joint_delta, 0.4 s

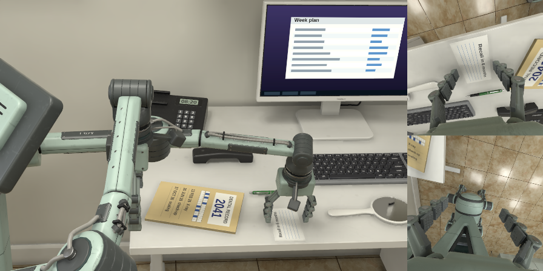R joints 120 23 -81 103 -58 102 -93, 400 -4 274, 0 0 -100, 0 -100 0, 116. L joints 91 7 -99 18 85 -91 -80, 766 250 28, 0 23 -97, -100 1 0, 84. Torso joints 241. Camera 448 -866 971, 7 85 -53, 100 -7 3

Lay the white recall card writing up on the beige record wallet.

R500500500499500500499500 L487501503498495513500500
